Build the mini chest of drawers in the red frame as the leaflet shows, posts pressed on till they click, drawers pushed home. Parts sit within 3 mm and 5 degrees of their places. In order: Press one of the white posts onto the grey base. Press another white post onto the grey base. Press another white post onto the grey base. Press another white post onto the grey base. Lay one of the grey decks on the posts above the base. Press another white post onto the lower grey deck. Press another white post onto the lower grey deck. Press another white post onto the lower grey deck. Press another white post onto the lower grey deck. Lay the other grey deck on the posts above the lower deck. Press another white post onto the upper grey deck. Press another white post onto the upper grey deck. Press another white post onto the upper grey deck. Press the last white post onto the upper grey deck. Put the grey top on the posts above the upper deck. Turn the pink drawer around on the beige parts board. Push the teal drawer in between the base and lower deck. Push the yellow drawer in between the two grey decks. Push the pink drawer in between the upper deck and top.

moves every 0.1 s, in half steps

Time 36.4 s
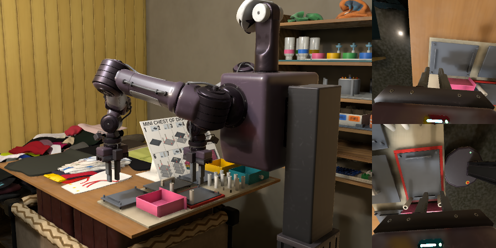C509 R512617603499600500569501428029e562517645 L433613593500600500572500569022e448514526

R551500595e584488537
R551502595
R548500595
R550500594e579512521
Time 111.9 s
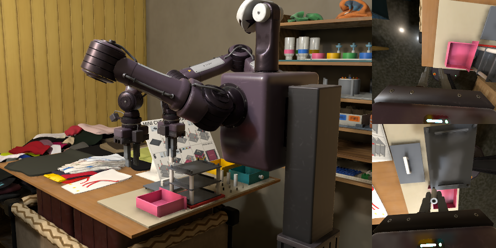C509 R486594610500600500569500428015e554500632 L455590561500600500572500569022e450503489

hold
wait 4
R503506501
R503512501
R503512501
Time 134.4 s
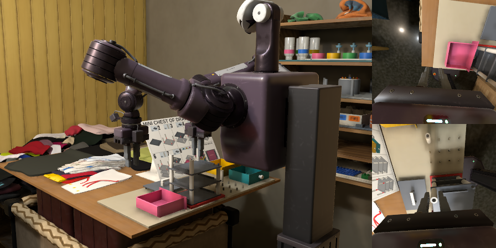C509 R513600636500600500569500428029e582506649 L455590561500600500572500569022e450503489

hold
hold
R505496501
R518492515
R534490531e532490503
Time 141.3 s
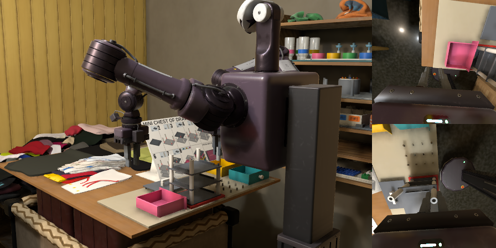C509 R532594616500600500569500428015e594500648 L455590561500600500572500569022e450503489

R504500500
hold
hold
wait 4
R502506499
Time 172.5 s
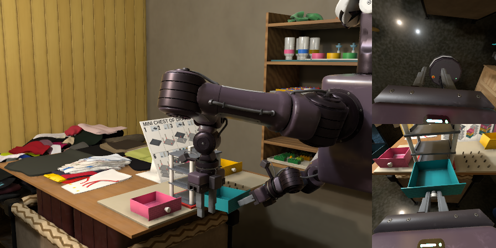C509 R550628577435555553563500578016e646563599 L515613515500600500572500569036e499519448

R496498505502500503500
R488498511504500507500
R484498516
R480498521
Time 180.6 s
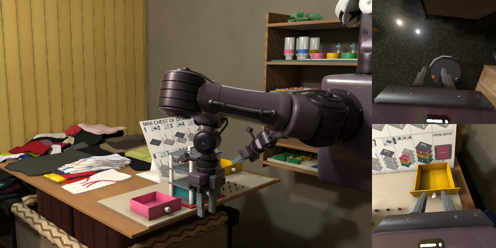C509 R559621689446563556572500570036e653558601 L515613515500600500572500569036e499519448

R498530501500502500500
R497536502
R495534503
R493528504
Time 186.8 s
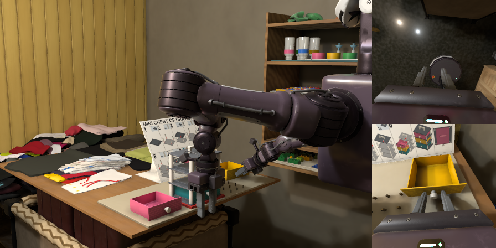C509 R563632677450563560577500564036e660563599 L515613515500600500572500569036e499519448

hold
hold
hold
hold
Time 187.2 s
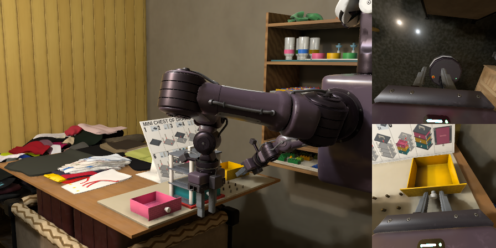C509 R562632678450563560577500564020e660563599 L515613515500600500572500569036e499519448

R502496496
R502494496
R505480493
R509464483
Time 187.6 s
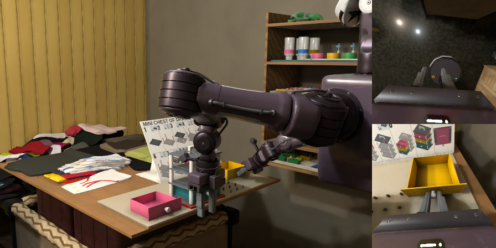C509 R563631677451563560577500564016e661562599 L515613515500600500572500569036e499519448

R517464453
R524472426500498500500
R527480411500496500500
R528486405500496500500
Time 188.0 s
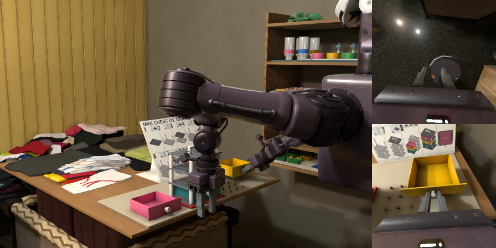C509 R568624663450563559576500565016e674558598 L516613515500600500572500569036e499519448

R529492402500496500500
R527490403500496500500
R527490403500496500500
R528490401500496500500
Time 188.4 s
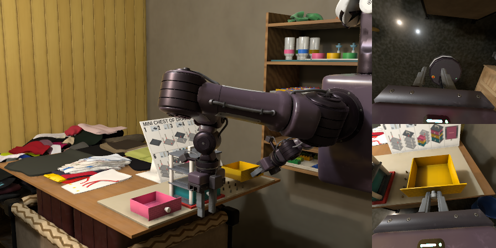C509 R574622642448563558574500567016e685554595 L515613515500600500572500569036e499519448

R529490402501496502500
R527490403501496502500
R523490404500496500500
R516490403500496500500
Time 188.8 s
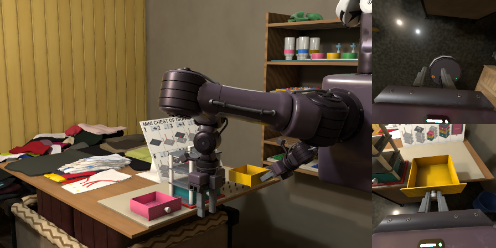C509 R579620620447563556572500569016e692551592 L516613515500600500572500569036e499519448

R495488404500494500500
R474488407500494500500
R451486415500494500500e452540514
R437486423500494500500
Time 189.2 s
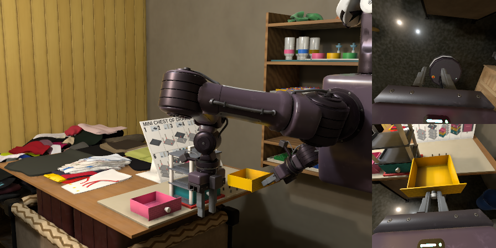C509 R574618600444563554569500572016e688556593 L516613515500600500572500569036e499519448

R428486428501492502500
R428488428501492502500
R433486432501494502500
R438488437500494500500
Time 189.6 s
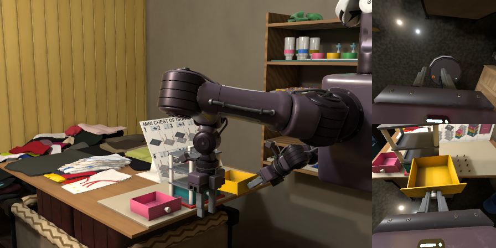C509 R558615584441563551566500575016e671567595 L515614515500600500572500569036e499519448

R453490451500494500500
R469492467
R487494485
R499498494
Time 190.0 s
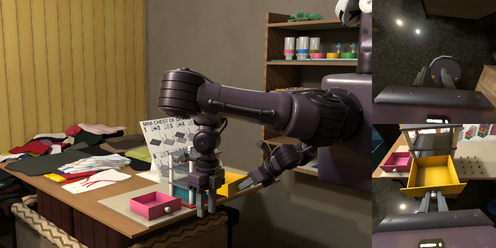C509 R550614577440563550564500577016e662572594 L515614515500600500572500569036e499519448

hold
hold
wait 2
R503500501
hold
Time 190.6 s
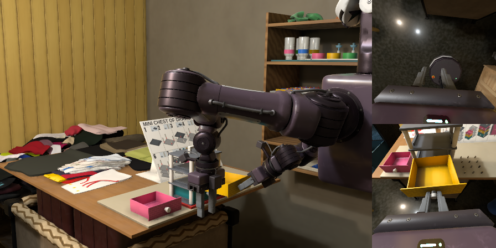C509 R550614577440563549564500577016e662572594 L515613515500600500572500569036e499519448

hold
hold
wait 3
R496498505502500503500
R487498510501500506500
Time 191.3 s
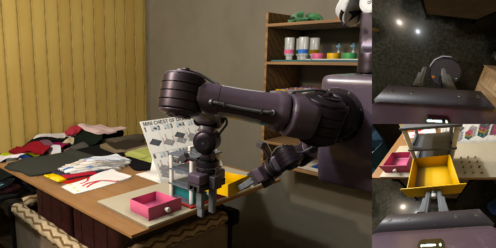C509 R550614577440562550564500577016e661571595 L515613515500600500572500569036e499519448

R481498518
R480498521
R481498518
R482498517
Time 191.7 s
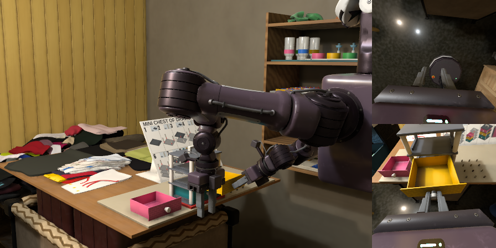C509 R545614582439562550564501577016e660573593 L515613515500600500572500569036e499519448

R486498515
R490498510
R493498508
R495498507501502502500
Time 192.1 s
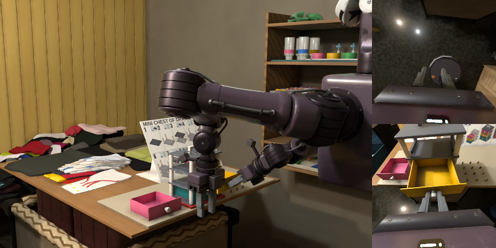C509 R542614585439561550564501577016e659575592 L515613515500600500572500569036e499519448

R496498505500504500500
R494498506502504499500
R491498505500504500500
R487496505501506502500
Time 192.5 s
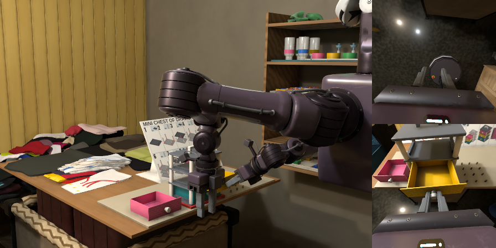C509 R540614586440562552566501575016e656576591 L515613515500600500572500569036e499519448

R482498508501506502500
R476498514500506500500
R471500522500506500500
R468500525
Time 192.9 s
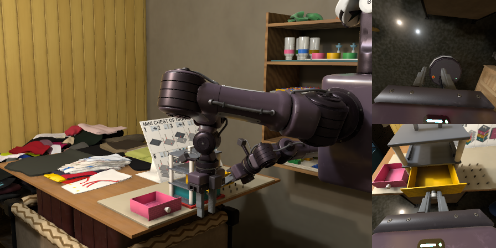C509 R534614590443562554570501572016e651578590 L515613515500600500572500569036e499519448

R464498530501504502500
R465498532
R469496530
R475498524
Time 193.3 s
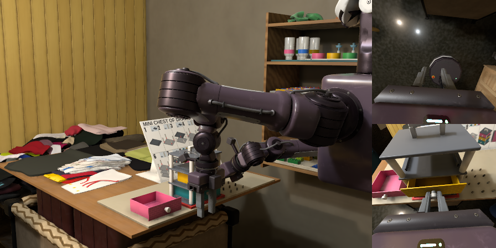C509 R526614597444561556571501571016e644579589 L515614515500600500572500569036e499519448

R482500517
R489500513
R493498508500500500500
R496498505
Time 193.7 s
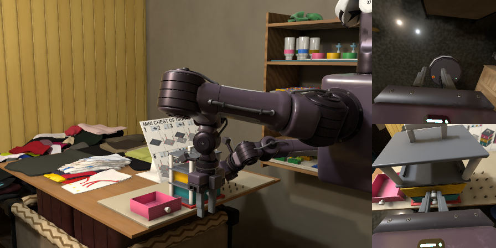C509 R522614600444561556571501570016e642579588 L515613515500600500572500569036e499519448

hold
hold
R501498502
R500498504500500500520
hold
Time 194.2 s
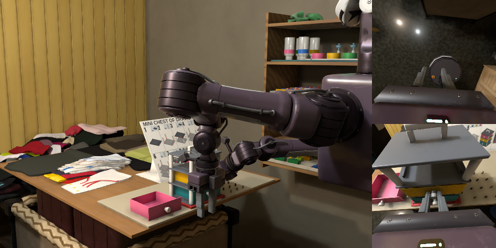C509 R522614600444562556571501570016e641579588 L515613515500600500572500569036e499519448

hold
hold
hold
hold
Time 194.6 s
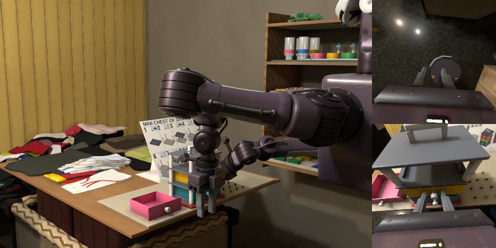C509 R522614601445562556572501570036e641579588 L515613515500600500572500569036e499519448

R504498500 L499500503501500502500
R518492487 L490502519506500506500
R539484475 L481506539514500513500
R566478487 L469510562521500520500
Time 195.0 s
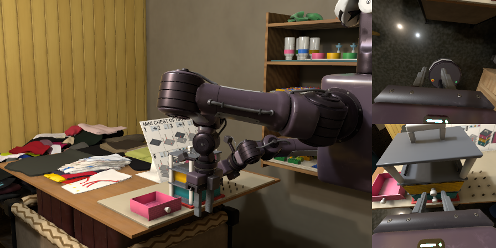C509 R526613598444562556571501570036e644579589 L512615520495600505572500569036e499520449

R589476511e580506502 L460512579527500526500
R596478530e593504497 L456512588529502530500
R596480542e595498493 L453512590530502529500
R595482544e594490491 L450512589531500530500
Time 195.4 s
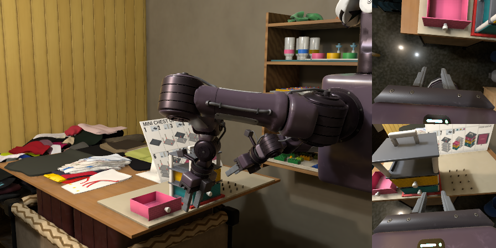C509 R546608603444561556571501570036e664579588 L503618539476594526573500569036e498522456

R597482543e592480491 L450512589531500530500
R596480542e588466493 L453510587530502529500
R597480543500502500500 L457508581530502529500
R595482544 L464504562525500523500e503518533
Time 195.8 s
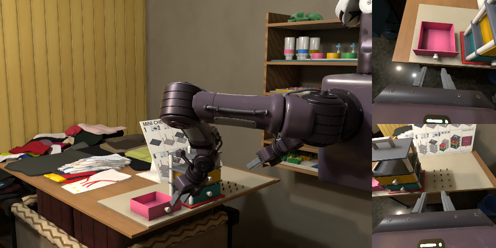C509 R567604613444561556572501570036e686570587 L492620559457578546573500568036e499528464

R594482543 L476502542516500516500
R589482538 L487498521509500508500
R582482533 L498500504
R568484530 L498500497503500501500
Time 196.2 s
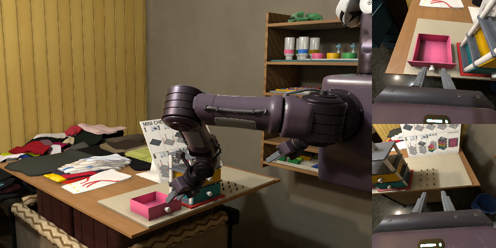C509 R587600622444561556572501570036e703542586 L489621565452571551573500569036e499529467

R555486523
R534492515
R514496504
R504498500 L502498499
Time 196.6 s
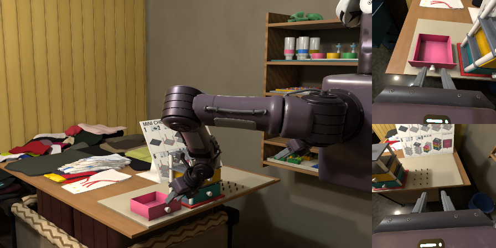C509 R595598625445561556572501570036e705523584 L488621564452571552573500569036e499529467

hold
hold
hold
hold
R501498495
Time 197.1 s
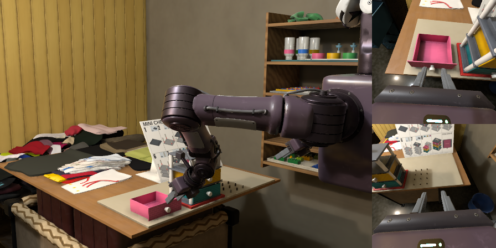C509 R595598625445561556572501570036e705523584 L489621565452571552573500568036e499529467

L500498496
hold
hold
L499502498
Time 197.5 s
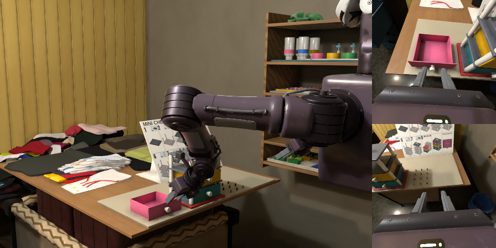C509 R595598625445561556572501570036e705523584 L488621564452571552573500569036e499529467

L494516501
L489530502500498500500
L487536505500496500500
L485536506
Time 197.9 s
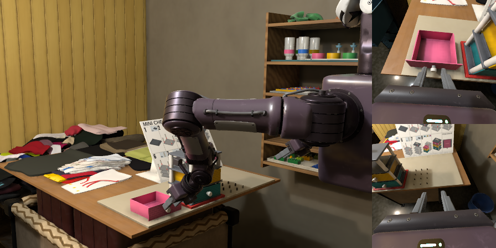C509 R595598625445561556572501570036e705523584 L486628566451571550572500570036e500532470

L488530507
L490522506
L495510503
L499502498
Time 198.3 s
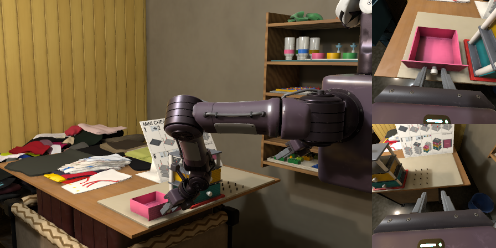C509 R595598625445561556572501570036e705523584 L484632567451571551572500570036e500535472

hold
L501498497500500500464
hold
hold
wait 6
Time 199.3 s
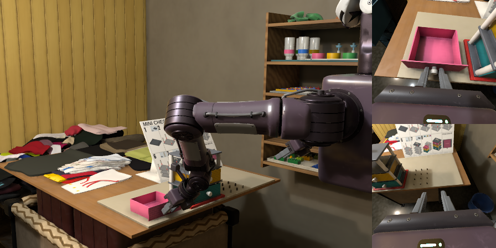C509 R595598625445561556572501570036e705523584 L484632568451571550572500570018e500535472

hold
L500496496
L503482494
L511464487
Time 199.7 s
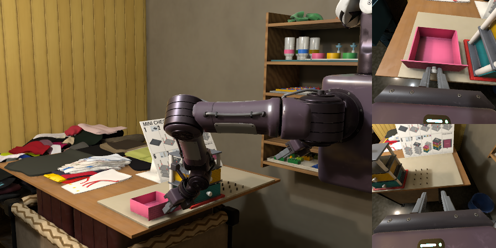C509 R595598625445561556572501570036e705523584 L484631567451571550572500570016e500535472

L530454469
L550452450e493472465
L560452440e494472462
L563456438
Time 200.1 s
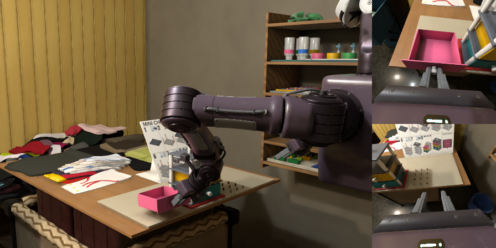C509 R595598625445561556572501570036e705522584 L494620558451571551572500570016e498529463

R501498497 L565460437
L567460440
L575460459
L583460484500498500500e507494560
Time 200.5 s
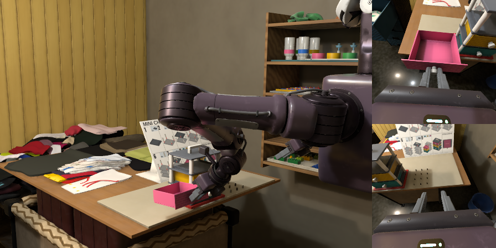C509 R595598625445561556572501570036e705523584 L507613546451571551572500570016e498527458

L583468519500496500500e520490614
L577474550498494501500e543468651
L574478564498494501500e566448654
L573478566500494500500e585436635
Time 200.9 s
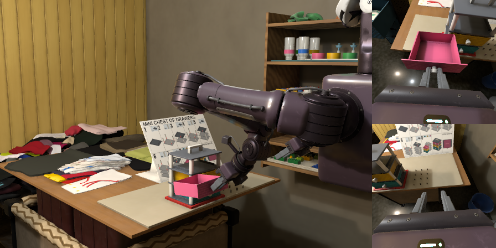C509 R595598625445561556572501570036e705523584 L525606552450571549570500572016e507520486

L572478565500494500500e596434613
L568478562501494502500e603440593
L565480560503494501500e605446573
L560484555500496500500e599454556
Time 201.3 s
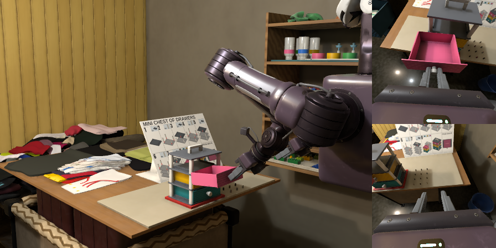C509 R595598625445561556572501570036e705523584 L542601569446571546565500576016e530506508

L548486544500498500500e572476537
L532490528502498499500e537496520
L513494511
L503496501
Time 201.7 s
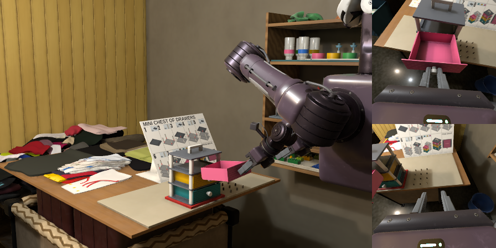C509 R595598625445561556572501570036e705523585 L550599576446571545564500577016e540503513

hold
hold
hold
hold
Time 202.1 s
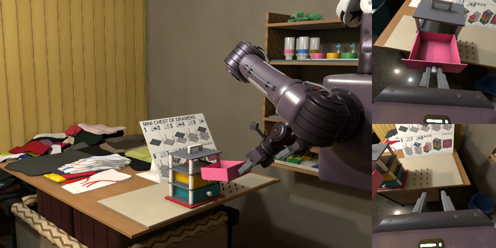C509 R595598625445561556572501570036e705523584 L550599576446571545564500577016e540503513

hold
hold
hold
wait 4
L501498497503500505500
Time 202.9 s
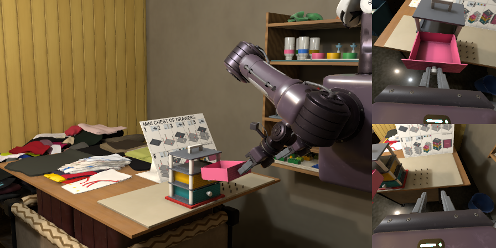C509 R595598625445561556572501570036e705523584 L550599577446571545564500577016e540503513

L501498497507500508500
L501498497509500511500
L500496496510500513500
L500496496509500511500
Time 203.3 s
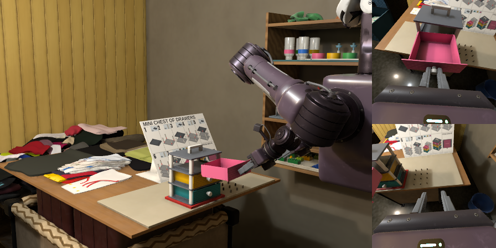C509 R595598625445561556572501570036e705523584 L550599577442565549564500577016e545504516

L500496496507500508500
L501498497503500505500
hold
hold
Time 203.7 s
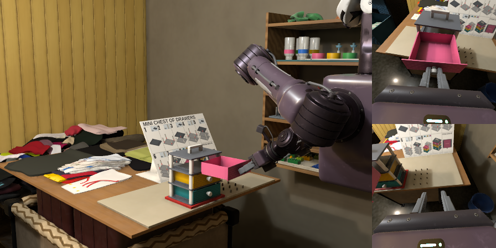C509 R595598625445561556572501570036e705523584 L550599577438560551564501577016e548505517

hold
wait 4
L495498503502500499500
L487498510
L480498514
